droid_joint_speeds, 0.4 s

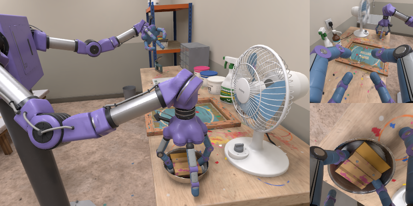R joints 36 33 70 81 -139 53, 630 -549 38, 1 0 -100, 98 -20 1, 79, tips 0 -50 178, 115 0 177, 0 49 178, -115 0 177. L joints 68 16 42 123 -126 107, 793 200 345, 13 -93 -34, -66 -33 67, 70, tips 0 45 179, 45 0 179, 0 -45 179, -45 0 179. Camera 409 -1011 485, 24 88 -40, 96 -29 -6

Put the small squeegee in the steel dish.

[0.00, 0.00, 0.00, 0.00, 0.00, 0.00, 0.56, 0.000, -0.054, 0.015, 0.000, 0.000, 0.000, 0.000, 0.067, 0.019, 0.000, 0.000, 0.000, 0.00, 0.00, 0.00, 0.00, 0.00, 0.00, 0.64, 0.000, 0.000, 0.000, 0.000, 0.000, 0.000, 0.000, 0.000, 0.000, 0.000, 0.000, 0.000]
